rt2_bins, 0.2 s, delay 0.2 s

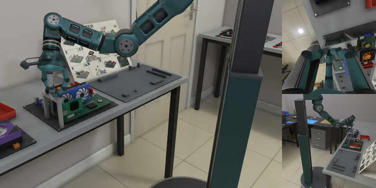R 535 228 144, 0 0 -100, 28 -96 0, 8, tips 0 -13 151, 11 6 152, -10 6 152. Base. Camera 17 1042 579, 21 -88 -43, -97 -25 2

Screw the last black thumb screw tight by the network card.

0 127 126 128 128 128 128 255 128 128 128 128 128 128 128 128 128 128 128 128
